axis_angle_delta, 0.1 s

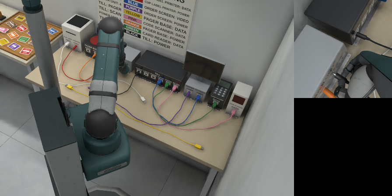R 340 569 887, -11 84 -53, 53 -40 -75, 0, tips 18 36 105, 19 55 107, 6 45 63. Base. Camera -119 -630 2039, 33 59 -74, 90 -42 6

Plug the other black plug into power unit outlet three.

position: 0.2 0.2 -0.1; gripper: 0.0; thumb: 0.3 1.7 -1.0; index: 0.4 -1.7 -1.3; middle: 0.0 0.0 0.0
base: 0.0 0.0 0.0
